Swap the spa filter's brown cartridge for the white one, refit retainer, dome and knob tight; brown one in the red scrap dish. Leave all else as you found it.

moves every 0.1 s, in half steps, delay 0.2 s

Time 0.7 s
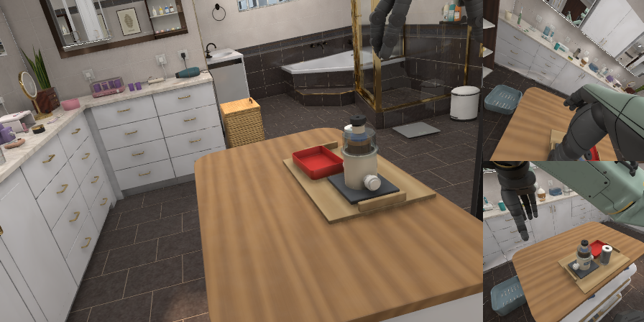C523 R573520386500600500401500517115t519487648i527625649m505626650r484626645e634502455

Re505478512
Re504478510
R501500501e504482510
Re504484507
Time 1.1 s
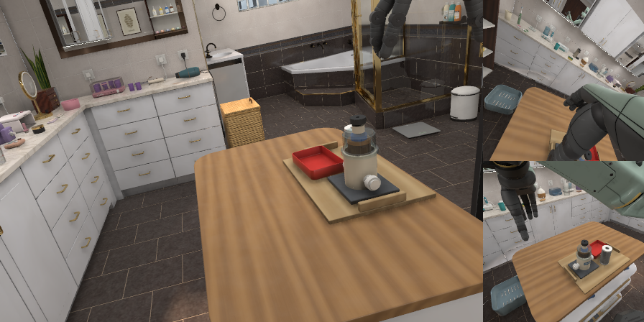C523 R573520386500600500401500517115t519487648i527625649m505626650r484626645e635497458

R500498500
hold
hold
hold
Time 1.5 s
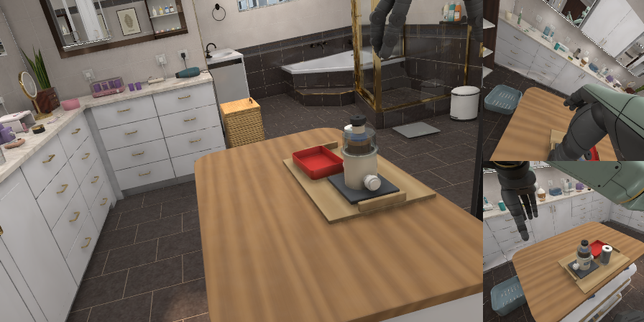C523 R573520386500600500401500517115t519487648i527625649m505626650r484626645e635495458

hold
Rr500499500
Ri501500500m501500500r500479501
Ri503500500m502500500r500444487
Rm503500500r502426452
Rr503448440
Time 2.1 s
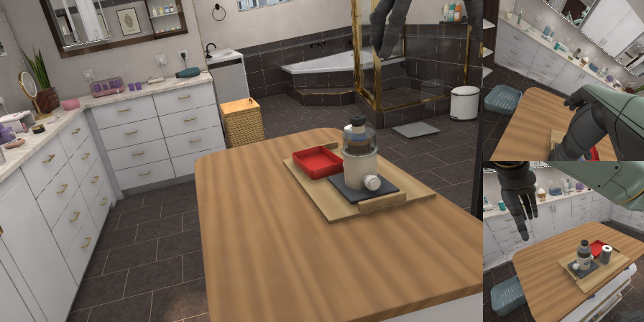C523 R573520386500600500401500517115t519487648i528625649m506626650r484614646e635495458

Rr503478453
Rr501497480
Rr500499492
R500500503t500501500i500496501m500499500r500500495
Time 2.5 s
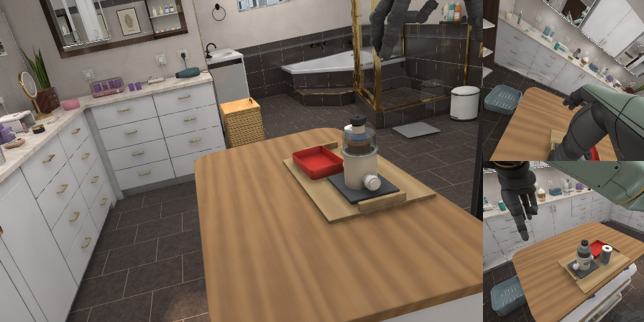C523 R573520386500600500401500517115t519487647i530625649m508626650r487548586e635495458

R499506514500502500500t500505501i500493501m500495500
R497516530500504500500t500508501i500490501m500492500
R491528553500510500500t500510501i501490500m500490500
R487538573500516500500t500510500i501490499m500489500
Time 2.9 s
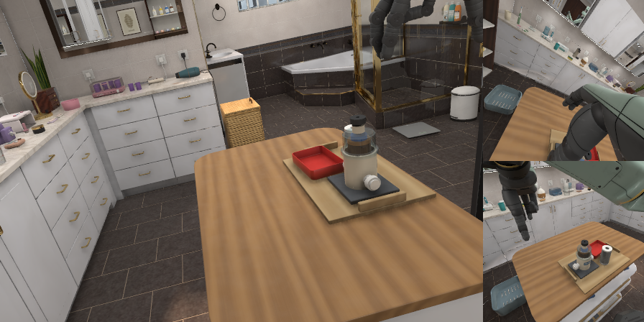C523 R573521388500600500402500518112t520490648i530619650m508623650r487548580e635497461

R486546587500522500500t500511500i500490500m500489500
R485548591500524500500t500511500i500490500m500489500
R485550591500528500500t500511500i500489500m500489500
R486552593501530499500t500511500i500489500m500489500
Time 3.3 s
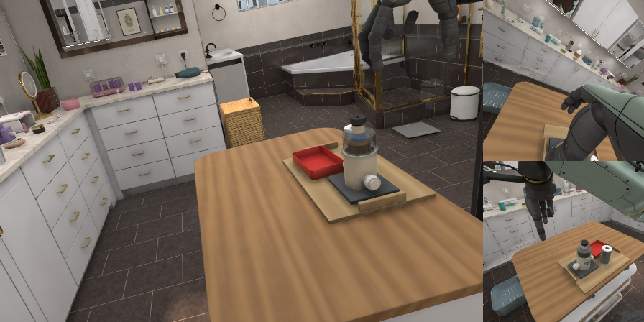C523 R570530404500600499405500531086t520503649i531606650m508609650r487548580e636507472

R486552593503530500500t500511500i500489500m500489500
R486550590503530500500t500510500i500495500m500490500
R486552590501528499500t500503500i500496500m500495500
R485552591500526500500t500502500m500496500
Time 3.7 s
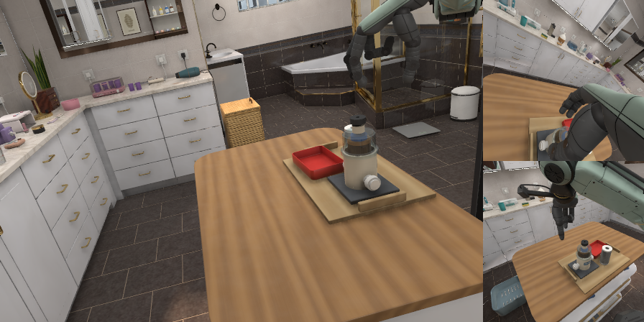C523 R567541425500600500414500551059t520517649i531593650m508596650r487548580e637515483

R488552586501522501500t500499500m500499500
R490548576503518500500t500508499i500495499m500495499r500501498
R493540555501512499500t500502500i500499500m500499500r500501500
R495528534500506500500t500504500i500498500m500498500r500500499
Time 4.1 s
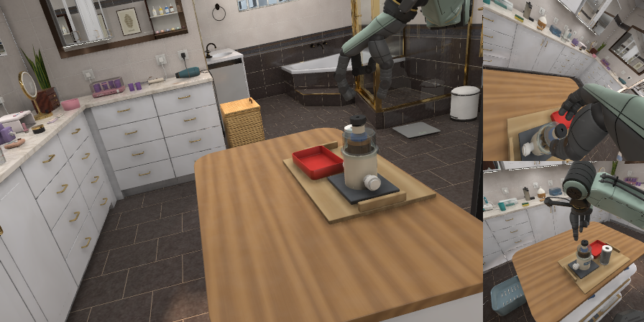C523 R564552444500600500425500566052t520519649i531590650m508591650r487548580e639520495

R498514515501504501500t500498500i500503500m500502500r500500501
Ri500502500
hold
hold
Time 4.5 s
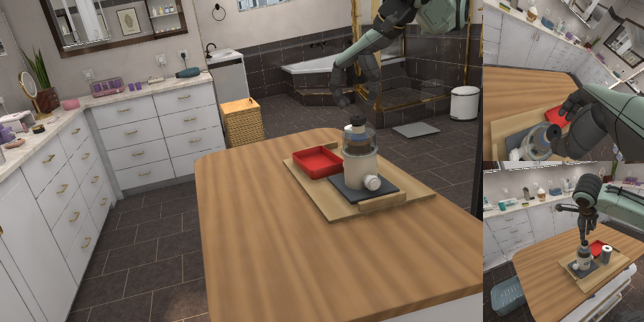C523 R563557451500600500428500570048t520523649i531589650m508589650r487549580e640522498

R503514503
R504526504
R505536503
R503538500
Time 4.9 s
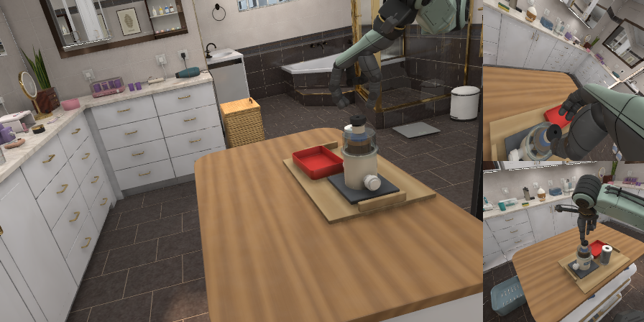C523 R563560451500600500428500570050t520522648i531590650m508590649r487549580e641522498

R500532500
R500520500
R501510501
hold
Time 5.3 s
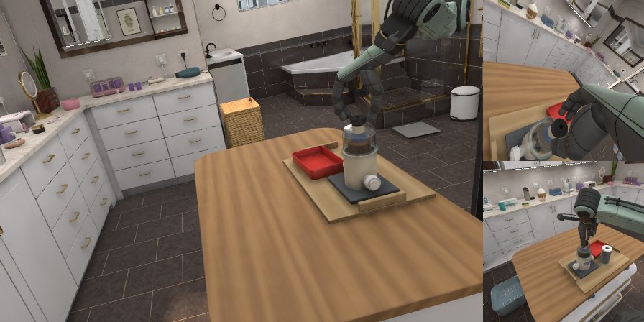C523 R564567451500600500428500570050t520522648i531590650m508590649r487549580e641523499

R500500500
Rt500502500i500499500m500499500
Rt500505500i500495500m500496500
Rt500508500i500492500m500492500
Rt500510500i500489500m500490500
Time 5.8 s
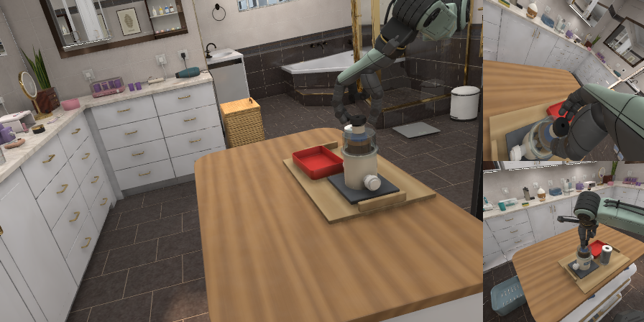C523 R564568451500600500428500570050t520522648i531590650m508590649r487549580e642523500

Rt500506500i500494500
Rt500502500i500499500m500499500r500500499
Rt500507498i499498498m500498498r500500496
Rt501514496i499494498m500495497
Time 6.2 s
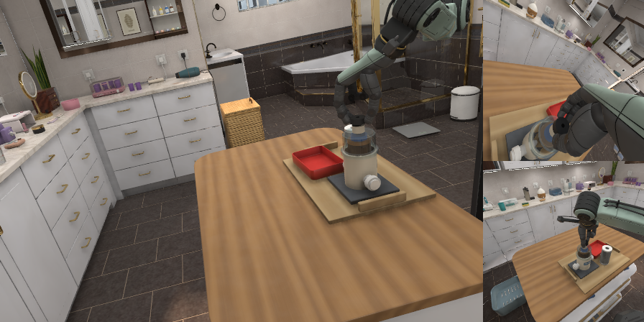C523 R564568451500600500428500570032t520530649i531581650m508582650r487549580e642523500

Rr500500496
Rt501513497i499492499m500493498r500500497
Rr500500497
Rr500500497
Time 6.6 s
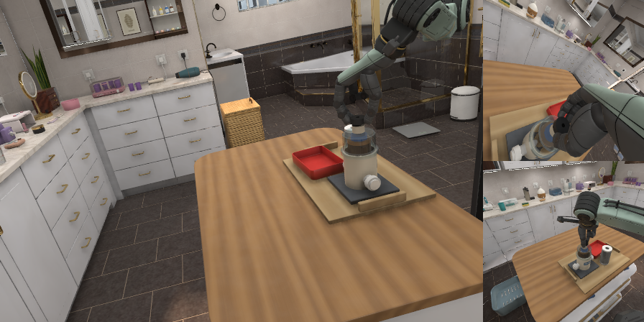C523 R564568451500600500428500570030t520533648i531581649m508582649r487549575e642523500

Rt501513497r500501497
hold
R500498500500498500500r500501497
R499498501500490500500
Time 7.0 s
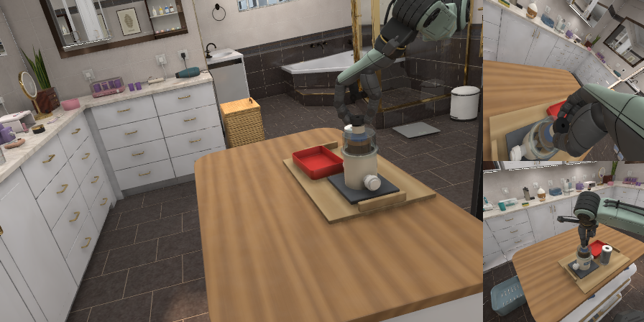C523 R564568451500600500428500570030t520532648i531580650m508582649r487549572e642523500

R499500501500460500500r500501497
R500500500500432500500
R501498501500422500500
R501498501499424501500
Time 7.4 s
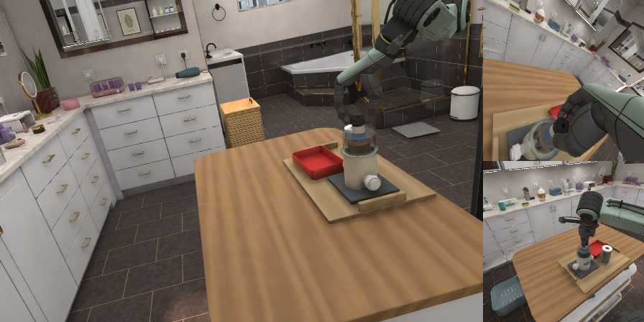C523 R564568451500600501416500554030t520532648i530580650m508581649r487550569e646526506

R500500500497428500500
R500500500499430499500
R500498500499436501500
R500498500499438501500
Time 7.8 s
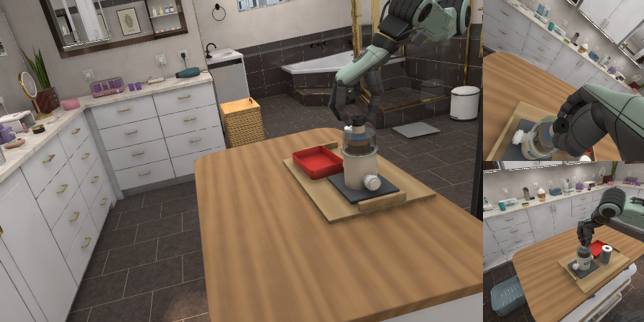C523 R564568451500600500400500506030t520532648i530580650m508581649r487551568e652528515

R500500500500440500500
R499500499500440500500
R500500500499440501500
R500498500497440500500
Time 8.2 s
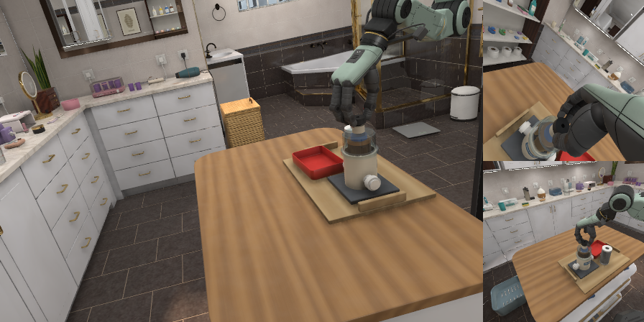C523 R564568451500600501411500454030t520532648i530580650m508581649r487551568e654529521

R499500499500440500500
R499500499500440500500
R500498500500438500500t500515497m500495499r500501499
R499500499501434499500
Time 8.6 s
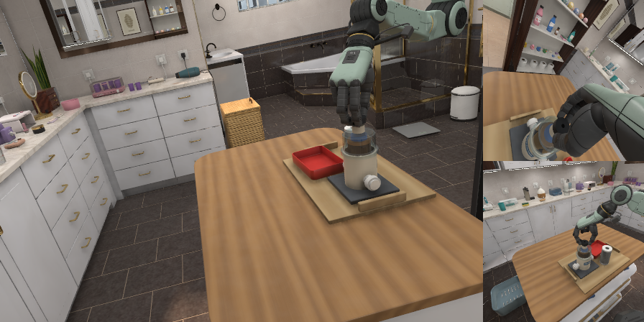C523 R564568451500600500441500419030t520531648i530580650m508581649r487551568e650528521

R500500497501428499500
R500500500499424499500
R499500499499420499500
R500500497501416499500
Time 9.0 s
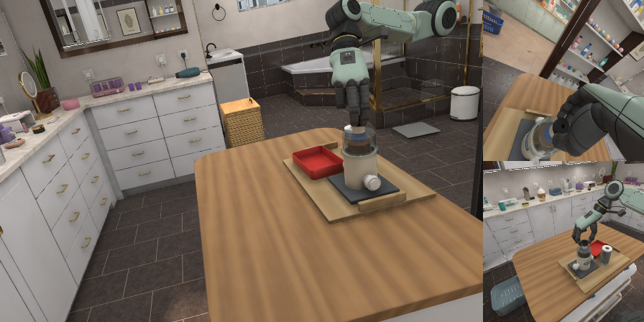C523 R564568451499600500489500401030t520531649i530579650m508581649r487552567e637525517

R500500497501414499500
R500500497501412499500
R500500497501416499500t500512497i500496499m500496499
R500500497501448499500t500504499i500498499m500499499
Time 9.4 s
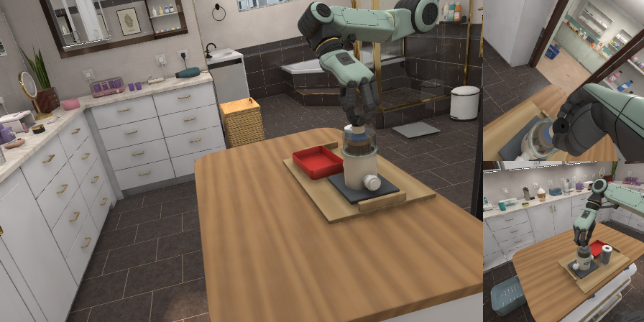C523 R564568451499600499550500413030t520531649i530580650m508581649r487552567e620518509

R501500499501492499500t499500500i499500500m500501500
R501500499501538499500t499499500i499500500
R501500499503574500500t499499500i500501500m500501500
R503500500501588499500i500501500m500502500
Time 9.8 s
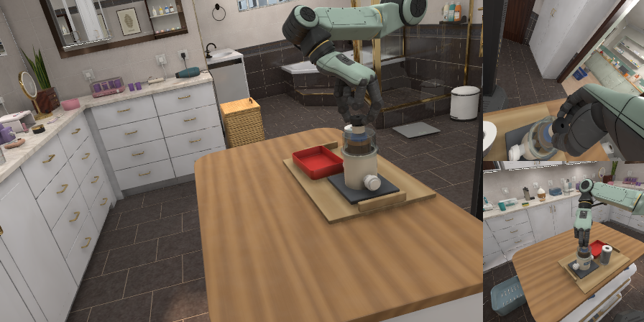C523 R563567451500600499570500429032t521530649i531581650m508581649r487552567e617516507

R503502500500588500500t500498500i500503500m500504500
R503502500500584500500t501494500i500507500m500507500r500499504
R503502500500580500500t500493500i500507500r500497507
R503502500501576501500t500495500i500505500r500497509
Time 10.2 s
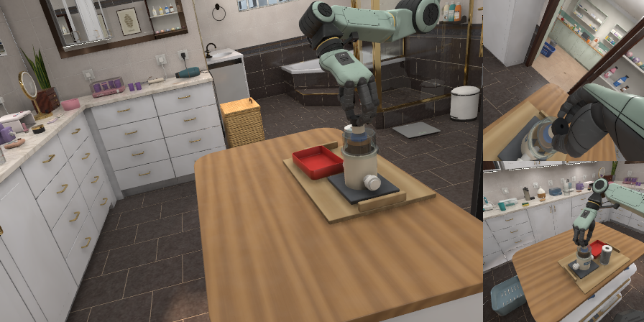C523 R564567451500600500513500401037t519528649i530583650m508584649r487552567e634524516

R503502500501572501500t500499500r500498508
R501500501501568501500i500501500
R500500500500564503500r500500503
R500502500500562503500r500500502
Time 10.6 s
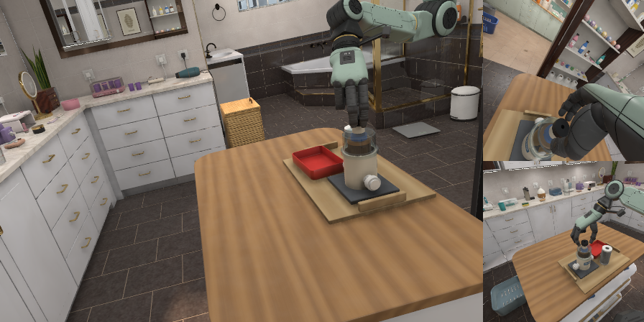C523 R564567451501600500464500407048t520522649i531589650m508589649r487548576e645527519

R501502501500562500500
R503502500500560500500
R501500499501558501500m500501501
R500500500501560501500
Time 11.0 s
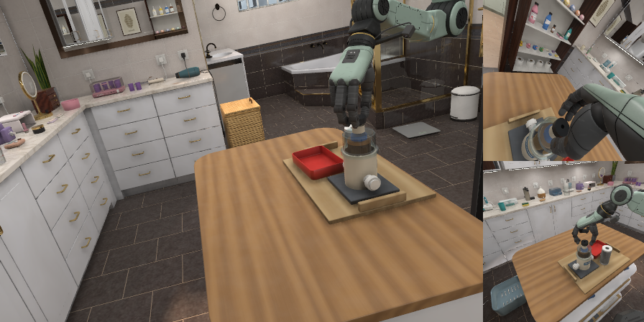C523 R564567451501600499421500439048t520523649i531590650m508589649r487548580e654529522

R500500500501560501500
R500502500501560499500
R500500500501562499500
R499500499500566500500
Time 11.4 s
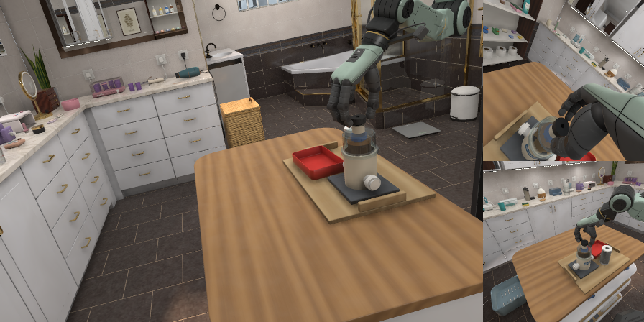C523 R564567451500600500402500480048t520523649i531590650m508590650r487548580e654529519

R499500499500570500500
R500500500501574499500t500504500i500497500m500496500
R501500499501580499500t500507500i500493500m500492500
R501500499501578499500t500510500i500490500m500490500
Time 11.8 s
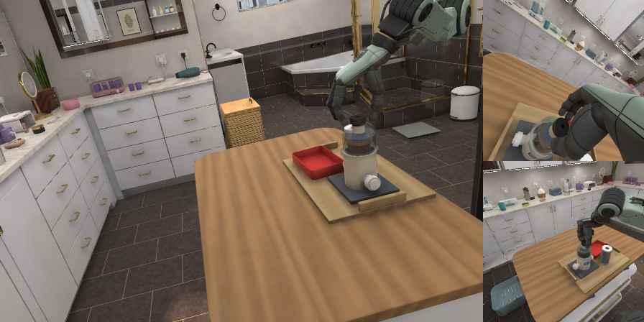C523 R564567451500600499405500531048t520523649i531590650m508590650r487548580e648527509

R499500499501548499500t500510500i500490500m500494500
R500500500503508497500t500504500i500495500m500494500
R501500501501464499500t500502499i500499499m500497498
R501500501499432499500t501508498i499496499m500494498r500500498
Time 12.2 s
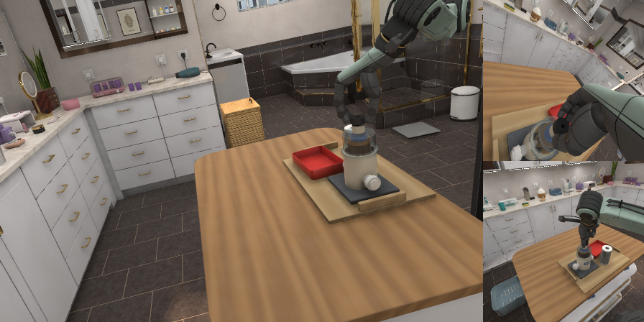C523 R564567451499600500427500569032t519531649i531580650m508582651r487548580e642523500

R501500501499420499500t501515496i499494498m500492497r500500496
R501500501500422500500t500517496i499492498
R500500500500426500500t500517496i499491498m499491497r500500496
R500500500499430501500r500500497
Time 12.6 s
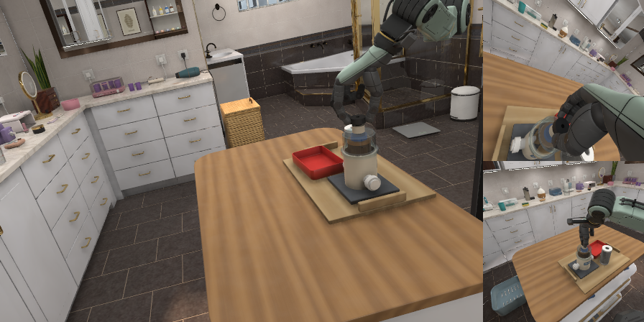C523 R564567451501600500404501527030t521531649i531580650m508581650r487548577e650527512

R500500500499434501500i499492498r500500497
R501500501499438501500r500501497
R500500500499438501500
R500500500500438500500t499517496m500491497r500501497
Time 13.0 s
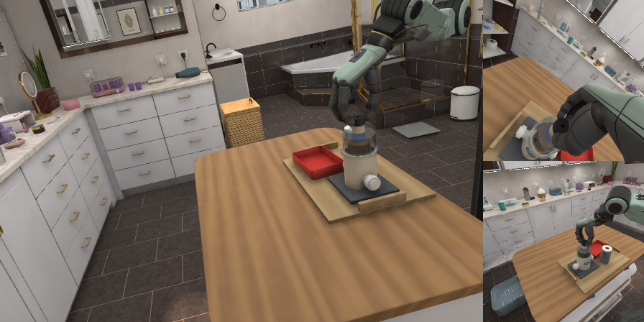C523 R564567451500600501403500476030t521531649i531580650m508580650r487548573e654529520

R500500500499440499500
R500500500499442499500r500501497
R499500501497440500500
R499500501500438500500
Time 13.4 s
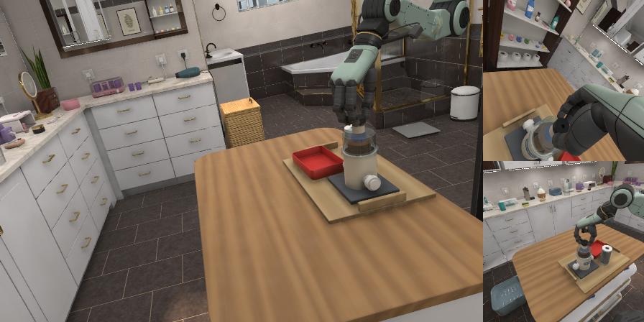C523 R564567451500600500424500435030t520531649i531579650m508580650r487550570e652529521

R500500500500438500500r500502499
R499500499499434499500
R497500500499428499500
R499500499500426500500
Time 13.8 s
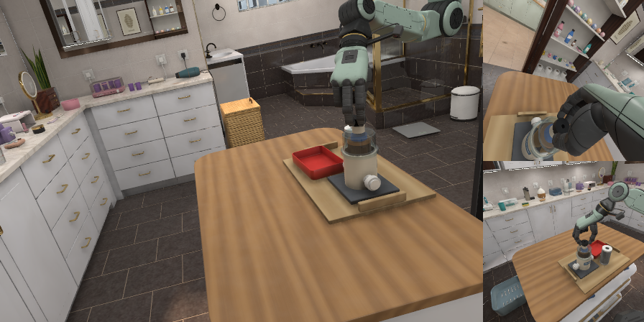C523 R564567451500600500462500408030t520531649i531579650m508580650r487551568e644527519

R499500499500420500500
R499500499501416499500
R499500499501414499500
R499500499501410499500
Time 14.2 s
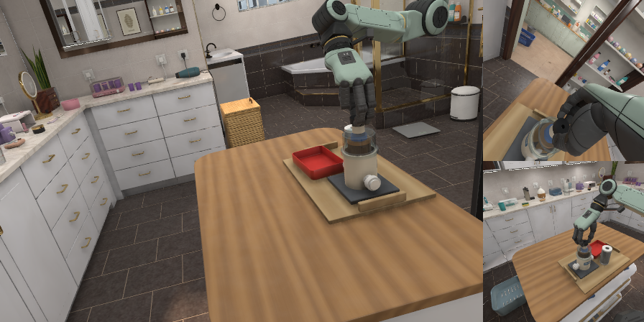C523 R564567451499600500512500401030t520531649i531579650m508580650r487552567e633524515

R499500499501416499500t500513497i499495499m500494498
R500500497500450497500t500504499i500498499m500498499
R500500497501492499500t499500500i500501500m500501500
R500500497501538499500t499500500
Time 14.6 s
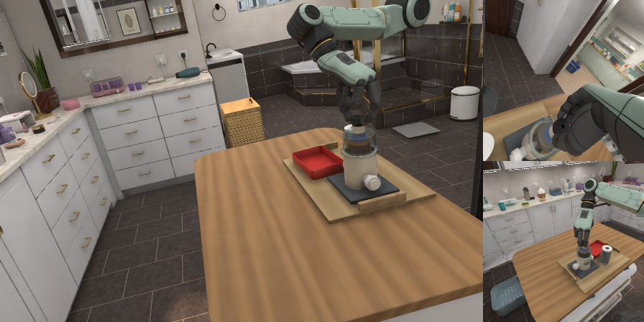C523 R564567451499600499573500431030t521531649i531579650m508580650r487552567e615514506

R500500500501574499500t499500500i500501500m500501500
R501500501500588500500t499500500i500501500m500501500
R503500500500588500500t500497500i500503500m500503500
R501500499500586500500t500494500i500507500m500507500r500498503
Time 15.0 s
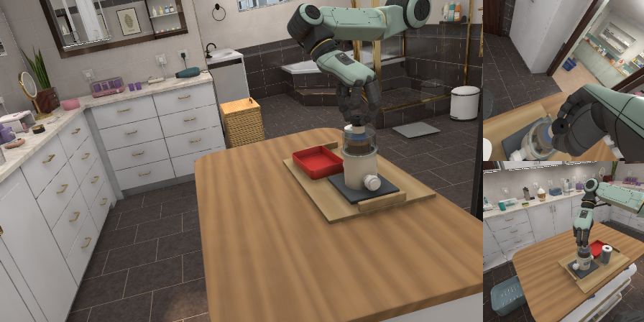C523 R564567451500600500545500411033t519529649i531581650m508581650r487552567e625520512

R501502499501582501500t501492499i500508500m500508500r500497507
R501502499501578501500t500496499r500497508
R501500501500572500500r500498508
R501500501499568501500t500501500
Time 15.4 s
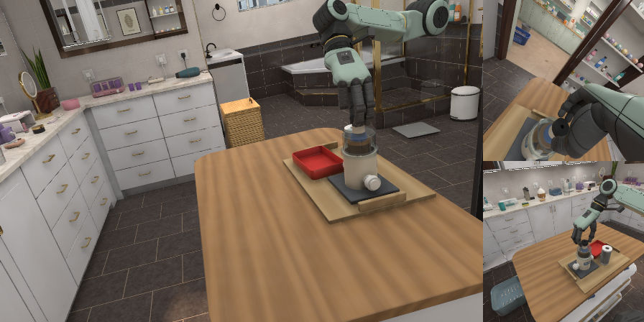C523 R564567451500600500484500401047t520522649i531588650m508589650r487549572e641527518

R500502500500566503500r500500503
R500500500501564501500r500500502
R500500500501562501500
R501500499501560501500
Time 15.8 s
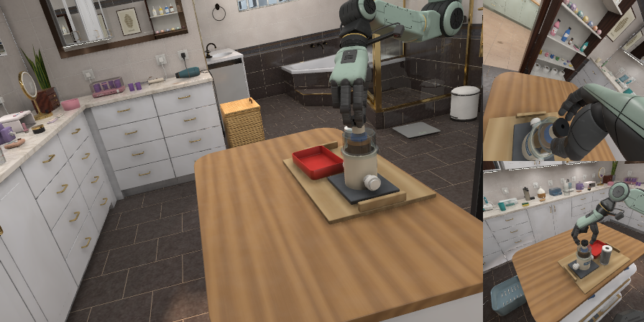C523 R564567451500600500437500422049t520522648i531590650m508590650r487548579e651529521

R501500499500558500500
R500500500500558500500
R500502500501560501500
R499500499501562501500
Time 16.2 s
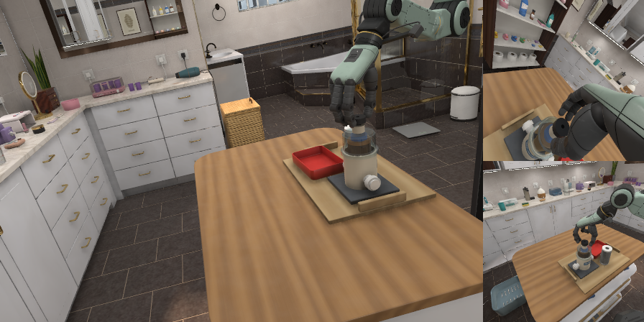C523 R564567451501600500409500458048t520522648i531590650m508590650r487548580e654529521

R499500499501562501500
R500500500500566500500
R500500500501570499500
R500500500501574499500t500503500i500497500m500496499
